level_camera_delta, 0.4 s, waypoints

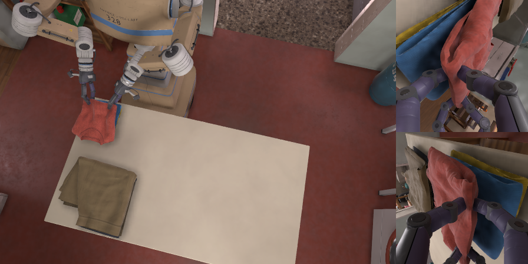R -506 1172 480, -7 62 -78, 14 78 61, 2, tips 0 -1 144, 0 18 145. L -405 1172 456, -61 55 -57, -14 -78 -61, 2, tips 0 1 144, 0 -18 145. Base. Camera 1263, 0 96 27, 100 0 0

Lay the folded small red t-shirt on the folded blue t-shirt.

R504516514500500500498t500525482i500461477 L504518514499500501498t500475483i500539478 B500499499
